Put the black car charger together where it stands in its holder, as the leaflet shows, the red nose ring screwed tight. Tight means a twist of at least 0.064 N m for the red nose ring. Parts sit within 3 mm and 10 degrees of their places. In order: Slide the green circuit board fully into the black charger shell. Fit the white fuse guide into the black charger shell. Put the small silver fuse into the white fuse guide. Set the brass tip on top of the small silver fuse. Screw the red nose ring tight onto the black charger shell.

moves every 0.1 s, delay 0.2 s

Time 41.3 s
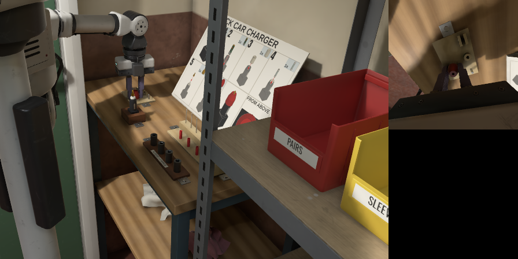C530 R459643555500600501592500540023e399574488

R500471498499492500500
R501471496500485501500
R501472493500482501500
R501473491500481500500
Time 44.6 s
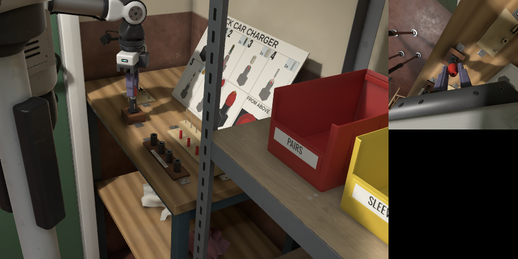C530 R462628524500600500520500598023e385556477

R500504500
R500504501
R500503501
R500503500
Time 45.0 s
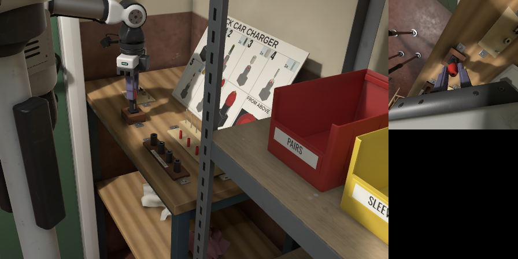C530 R461630523500600500520500598023e385557478

R500504500
R500504500
hold
R500504500
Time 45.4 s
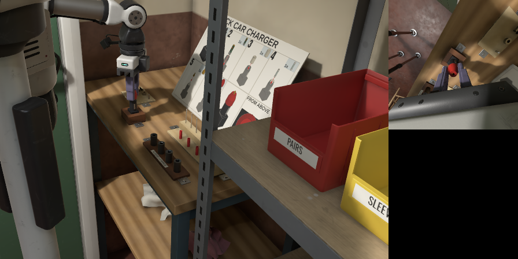C530 R462630523500600500520500598023e385557478

hold
hold
R500503500
R500500500
R500498499
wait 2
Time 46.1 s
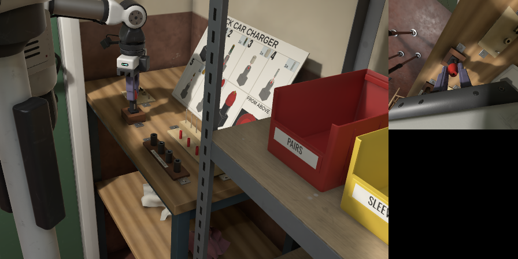C530 R462630523500600500520500598023e385557477

R500501500
R500502501
R500503500
R500503500
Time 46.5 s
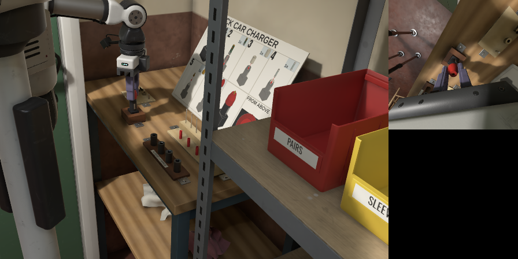C530 R462630523500600500520500598023e385557478

R500503500
hold
hold
R500502500500522500500
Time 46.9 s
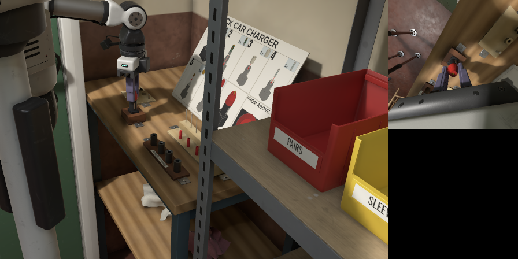C530 R462631523500600500520500598023e385557478

R500501500500544500500e497512502
R500501500499551499500
R500501501499549499500
R500501500500538500500
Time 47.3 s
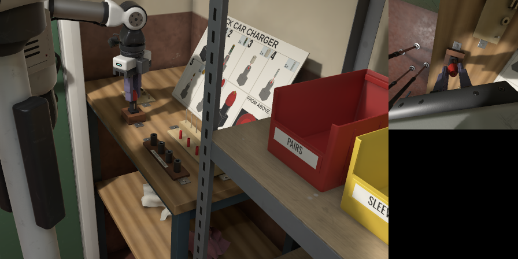C530 R462631523500600500566500575023e384561478

R500501500500525500500
R500501500500518500500
R500501500500517500500
R500501500500517500500
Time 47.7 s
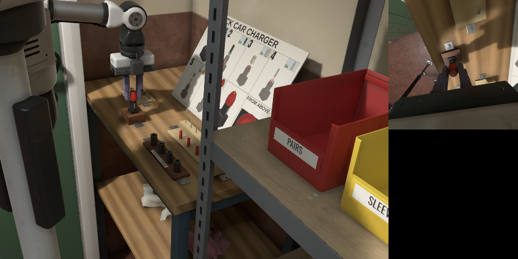C530 R462631523500600500592500540023e384563478

R500501500500520500500
R500501500499532500500
R500501500499545499500
R500501500499550499500
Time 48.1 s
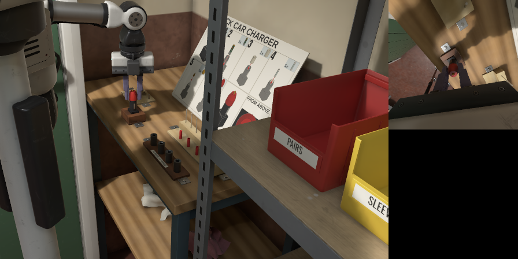C530 R462631523500600500600500505023e384564479

R500501500500549500500
R501501500500537500500
R501501500500524500500
R500501500500518499500
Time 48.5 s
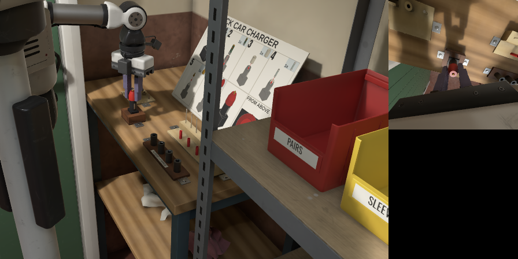C530 R462631523499600500581501442023e383566479

R500501500500517499500
R501501500500517500500
R501501500500520500500
R500501500499532500500
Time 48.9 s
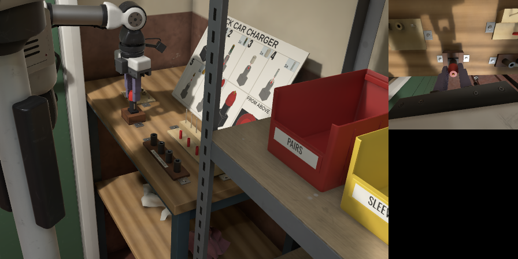C530 R462631523500600500562501422023e383567479

R500501500499544499500e500508501
R500501500499550499500
R500501500500551499500
R500501500500552499500
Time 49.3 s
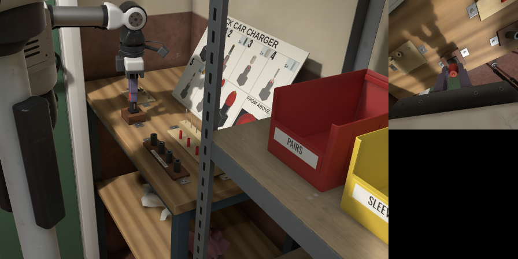C530 R462631523500600500507500400023e383570479

R500501500500549500500
R500501500500537500500
R500501500500524500500
R500501500499518500500
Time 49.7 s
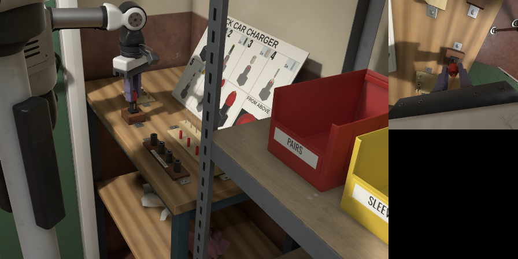C530 R462631523500600501442500419023e383571479

R500501500499517500500
R500501500500517500500
R500501500500519500500
R500501500500531499500
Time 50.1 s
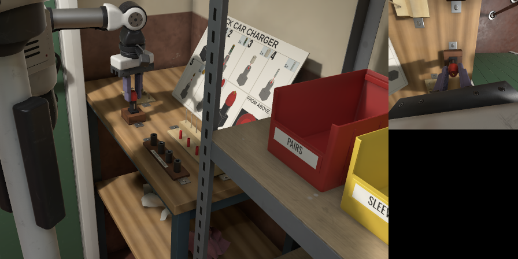C530 R462631523500600500422500437023e383572479

R500501500499545499500
R500501500499551500500
R500501500500551500500e499507500
R500501500500551499500
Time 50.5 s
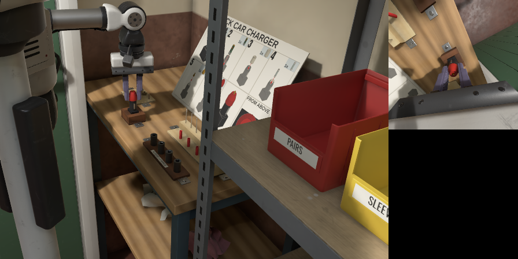C530 R462631523500600500400500493023e383573479

R500501500499548500500
R500501500499530500500
R500501500500511500500
hold
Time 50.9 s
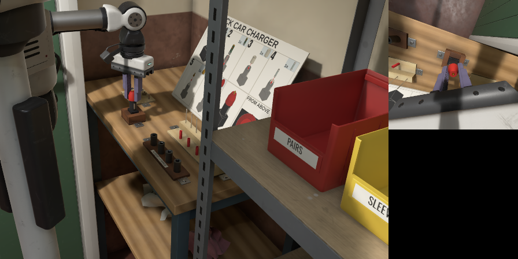C530 R462631523500600500416500554023e383575479

hold
R500501500500499500510
hold
hold
R500501501
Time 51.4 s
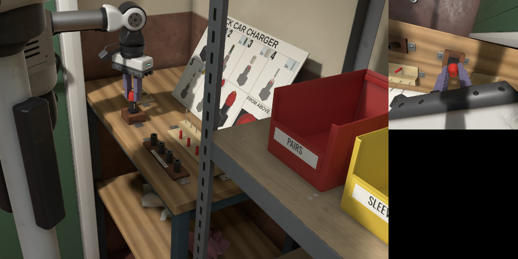C530 R462631523500600501417499556023e382575479

hold
hold
R500500500500496500500
R500500500500477500500
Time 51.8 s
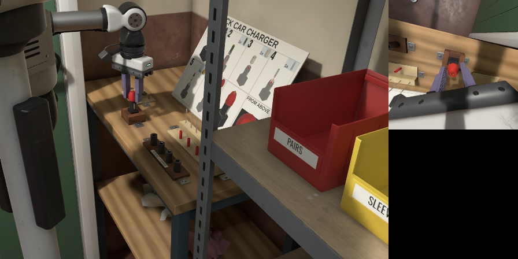C530 R462632523500600500417499555033e383575479

R500500500500457500500
R500500499500447500500
R500500499500445501500
R501499500501445501500
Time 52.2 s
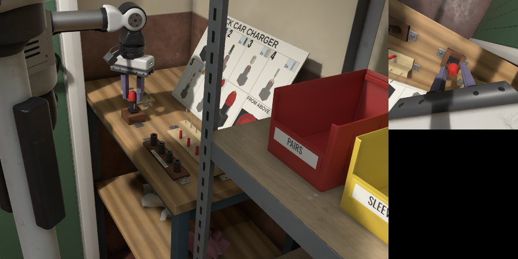C530 R462632523500600500401500515033e382574479

R501499501501446500500e500499500
R500500500500446500500
R500501500500445500500
R500500500501445501500
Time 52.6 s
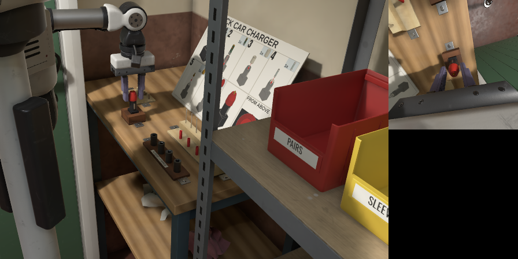C530 R462631523500600500422500437033e383572479

R500500500501445501500
R500500500500445500500
R500500500500446500500
R500500500501446501500
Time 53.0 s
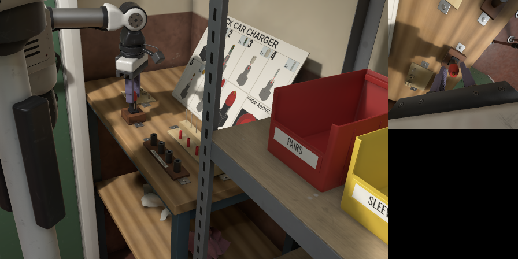C530 R462632523500600500495500400033e383570479

R501500500501445501500
R500500500500445500500e501497500
R500500501500445500500
R500500501501445500500
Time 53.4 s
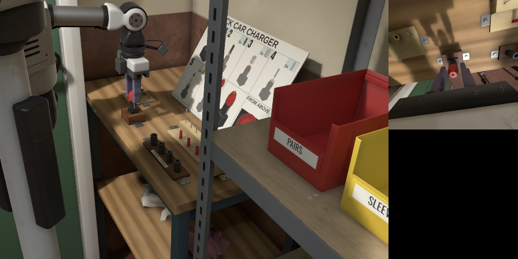C530 R462632523499600500570501429033e383567479

R500500500501446501500
R500500500500446501500
R499500500500445500500
R499500500501445500500e501494499
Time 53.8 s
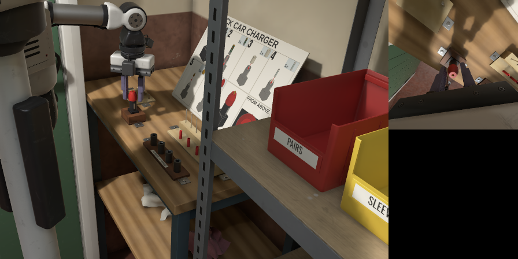C530 R462632523500600500600500503033e384564479

R500499500501449501500
R500499500500469501500
R500500500500489500500
hold
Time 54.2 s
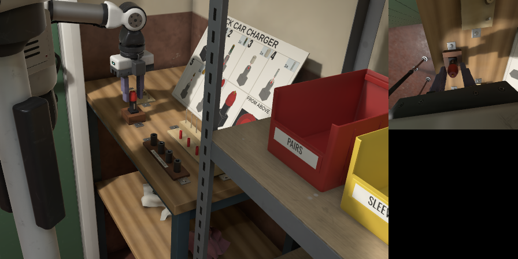C530 R462631523500600500570500572033e384561478

R500500500500500500484
hold
hold
hold
hold
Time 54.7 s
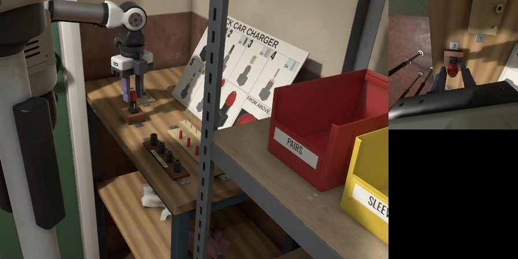C530 R462631523500600500567500574033e384561478

hold
R500500500500504500500
R500500500500523500500
R500501500499544499500
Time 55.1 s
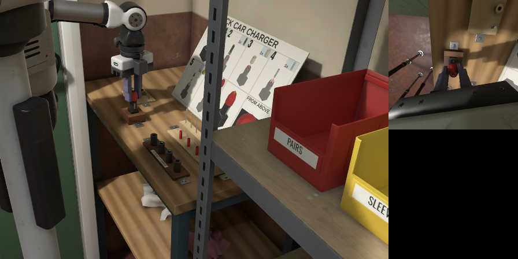C530 R462631523500600500567500574023e384561478

R500501500499553499500
R500500500500554500500
R501500500500555500500
R501501500500555499500
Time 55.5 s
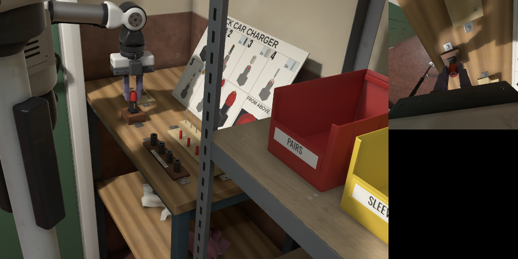C530 R462631523500600500598500519023e384564479

R500501500500555499500
R500500500500555499500e499510501
R500500500499554500500
R500500500499554500500
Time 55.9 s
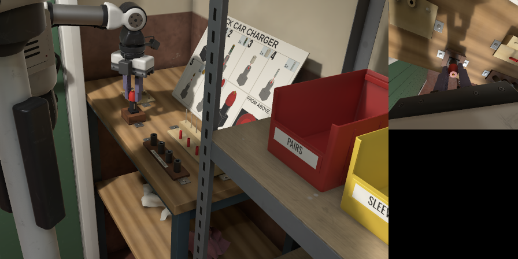C530 R462631523500600500580500440023e383568479

R500500500500555499500
R500500500500555499500
R500500500500555499500
R500500500500555500500
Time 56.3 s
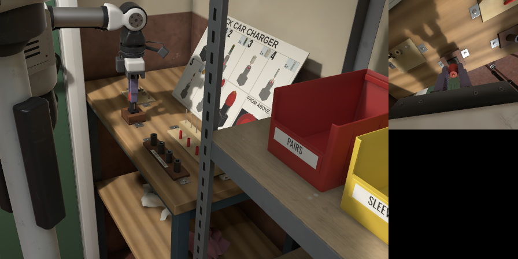C530 R462632523500600500509500400023e383570479

R500500500500554500500
R500500500499554499500
R500500500499555499500
R500501500500555500500
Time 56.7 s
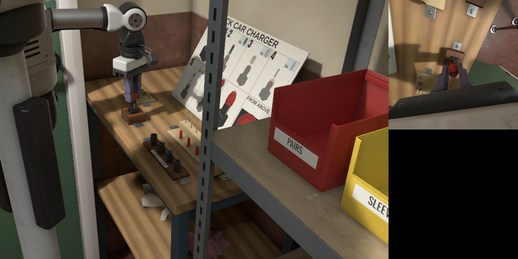C530 R462632523500600500433500426023e383572479

R500501500500555500500
R500500500499555499500
R500500500499554499500
R500500500500551499500e501506501
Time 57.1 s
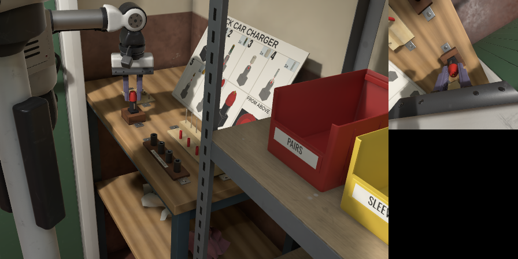C530 R462632523500600500400500500023e382574479

R500500500500532500500
R500501500500511500500
hold
hold
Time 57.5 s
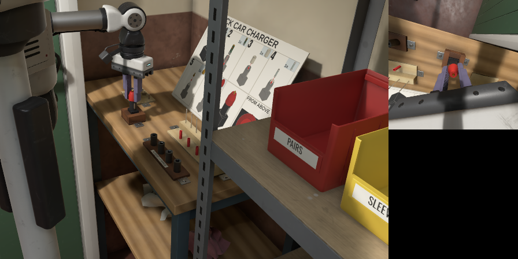C530 R462632523500600500417500555023e382575479

R500500500500500500510
hold
hold
hold
